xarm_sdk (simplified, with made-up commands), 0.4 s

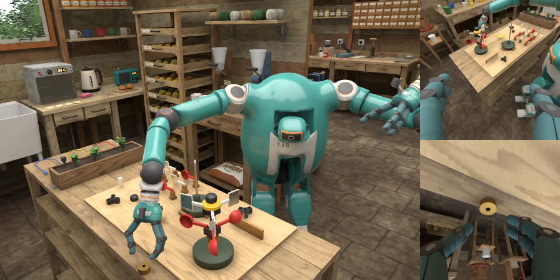R 594 -568 69, 44 -14 -89, 32 95 1, 54, tips 0 -36 145, 12 35 147, -12 35 147. L 429 171 383, 7 -78 -62, -99 0 -11, 126, tips 0 75 145, 12 -74 147, -12 -74 147. Base. Camera 1364 -373 715, -93 2 -36, 3 100 -3
right.set_servo_cartesian([593.9, -568.3, 69.2, 179.3, 27.4, 161.0])
right.set_gripper_position(366)
right.move_thumb(0.0, -36.2, 145.4)
right.move_index(11.5, 35.2, 146.7)
right.move_middle(-11.5, 35.1, 146.7)
left.set_servo_cartesian([428.8, 170.6, 383.2, -170.2, -50.7, -97.5])
left.set_gripper_position(850)
left.move_thumb(0.0, 75.1, 145.4)
left.move_index(11.5, -74.1, 146.5)
left.move_middle(-11.5, -74.1, 146.5)
base.move(0.0, 0.0, 0.0)

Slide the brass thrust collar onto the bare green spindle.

right.set_servo_cartesian([594.9, -570.5, 55.4, 179.6, 27.8, 161.1])
right.set_gripper_position(365)
right.move_thumb(0.0, -36.3, 145.3)
right.move_index(11.5, 35.3, 146.6)
right.move_middle(-11.5, 35.3, 146.7)
left.set_servo_cartesian([428.1, 170.3, 383.9, -169.9, -50.7, -97.7])
